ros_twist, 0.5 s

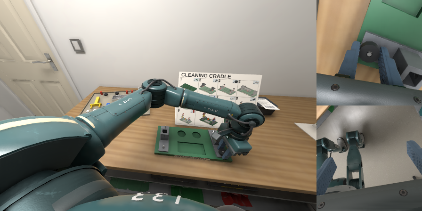R 329 -319 321, 0 0 -100, 0 -100 0, 110. L 450 -49 41, 0 -1 -100, 82 58 -1, 29. Base. Head 34 37. Camera 102 48 467, 66 44 -60, 55 -83 0

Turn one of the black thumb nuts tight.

right_twist: {linear: {x: 0.000, y: 0.000, z: 0.000}, angular: {x: 0.00, y: 0.00, z: 0.00}}
right_gripper: {position: 0.110}
left_twist: {linear: {x: 0.000, y: 0.000, z: 0.000}, angular: {x: -0.01, y: 0.00, z: -2.18}}
left_gripper: {position: 0.024}
cmd_vel: {linear: {x: 0.000, y: 0.000}, angular: {z: 0.000}}
head: {pan: 0.00, tilt: 0.00}
